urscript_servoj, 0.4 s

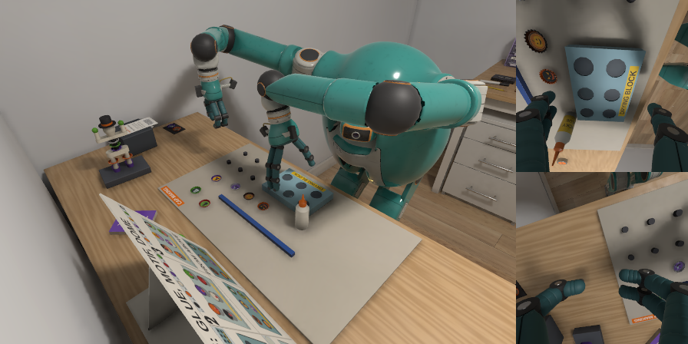R joints 101 97 -57 118 108 -97 -28, 424 -322 118, -1 0 -100, 24 97 0, 41, tips 0 -30 129, 12 29 131, -12 29 131. L joints 131 32 -83 100 -73 100 -85, 399 -5 73, 0 31 -95, -100 0 0, 126, tips 0 75 146, 12 -74 147, -12 -74 147. Torso joints 383. Base. Camera 880 442 557, -51 -63 -59, -75 66 -5
servoj([1.7701, 1.6918, -0.9900, 2.0612, 1.8909, -1.6924, -0.4810]) # right
rq_move(171) # right
set_thumb([0.000, -0.030, 0.129]) # right
set_index([0.012, 0.029, 0.131]) # right
set_middle([-0.012, 0.029, 0.131]) # right
servoj([2.2788, 0.5519, -1.4489, 1.7441, -1.2756, 1.7494, -1.4831]) # left
rq_move(0) # left
set_thumb([0.000, 0.075, 0.146]) # left
set_index([0.012, -0.074, 0.147]) # left
set_middle([-0.012, -0.074, 0.147]) # left
set_torso([0.383])
set_base([0.000, 0.000, 0.0000])

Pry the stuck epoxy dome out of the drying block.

servoj([2.2706, 0.5463, -1.4543, 1.7442, -1.2853, 1.7419, -1.4801]) # left
set_index([0.012, -0.073, 0.147]) # left
